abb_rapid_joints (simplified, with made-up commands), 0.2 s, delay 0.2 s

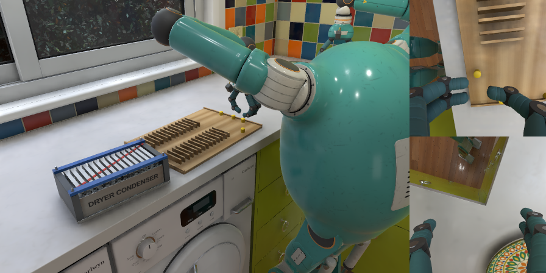R joints 72 104 -36 125 -63 99 -166, 311 -348 201, 1 1 -100, 84 54 1, 126, tips 0 -75 146, 12 74 147, -12 74 147. L joints 116 59 -95 129 -77 70 97, 328 105 78, 0 1 -100, 99 13 0, 24, tips 0 21 129, 12 -20 131, -12 -20 130. Torso joints 476. Base. Camera -514 767 525, 77 -46 -45, -52 -85 -3
T_ROB_R: MoveAbsJ [71.6,104.3,-36.2,125.1,-63.1,99.3,-166.2], v10, fine, tool0;
T_ROB_R: g_MoveTo 126.1;
T_ROB_R: Set_thumb [0.0,-74.9,145.6];
T_ROB_R: Set_index [11.5,73.6,146.7];
T_ROB_R: Set_middle [-11.5,73.7,146.7];
T_ROB_L: MoveAbsJ [115.8,58.9,-95.2,128.8,-76.6,70.3,96.6], v10, fine, tool0;
T_ROB_L: g_MoveTo 24.3;
T_ROB_L: Set_thumb [0.0,21.1,129.2];
T_ROB_L: Set_index [11.5,-20.4,131.0];
T_ROB_L: Set_middle [-11.5,-20.2,130.4];
Set_torso [476.4];
Set_base [0.0,0.0,0.0];

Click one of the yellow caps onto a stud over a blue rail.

T_ROB_L: MoveAbsJ [115.2,58.9,-95.5,129.1,-77.5,69.9,96.9], v30, fine, tool0;
T_ROB_L: g_MoveTo 24.1;
T_ROB_L: Set_thumb [0.0,21.4,129.5];
T_ROB_L: Set_index [11.5,-20.3,131.0];
T_ROB_L: Set_middle [-11.5,-20.6,130.3];
